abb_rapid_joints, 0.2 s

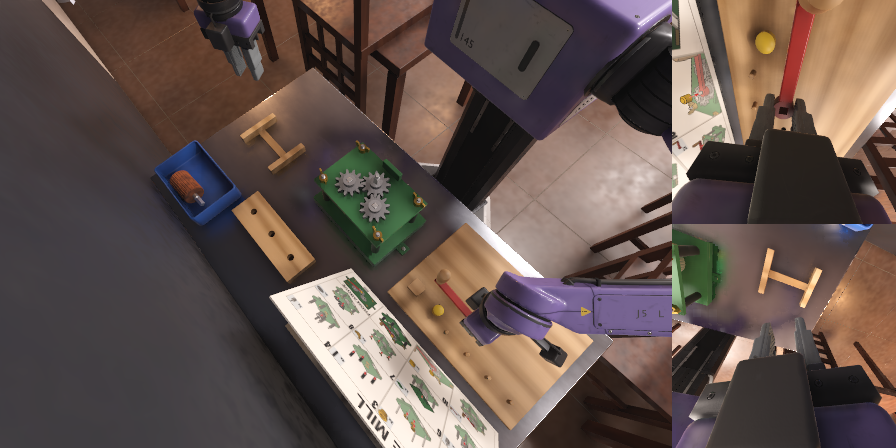R joints 120 58 74 101 -33 -118 48, 496 -278 261, 0 1 -100, 54 -84 -1, 28. L joints 109 78 57 119 -68 -94 -23, 424 354 66, 1 7 -100, -100 3 -1, 25. Torso joints 777. Base. Camera 633 249 736, -16 -32 -93, -80 59 -6
T_ROB_R: MoveAbsJ [119.7,58.2,74.0,100.8,-32.9,-118.4,48.4], vmax, fine, tool0;
T_ROB_R: g_MoveTo 28.3;
T_ROB_L: MoveAbsJ [109.3,78.1,57.4,118.7,-68.5,-93.7,-22.9], vmax, fine, tool0;
T_ROB_L: g_MoveTo 24.8;
Set_torso [777.5];
Set_base [0.0,0.0,0.0];

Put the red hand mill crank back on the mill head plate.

T_ROB_L: MoveAbsJ [117.4,79.1,59.9,119.7,-56.4,-105.5,-16.5], vmax, fine, tool0;
T_ROB_L: g_MoveTo 0.0;
Set_base [0.0,-0.1,0.0];
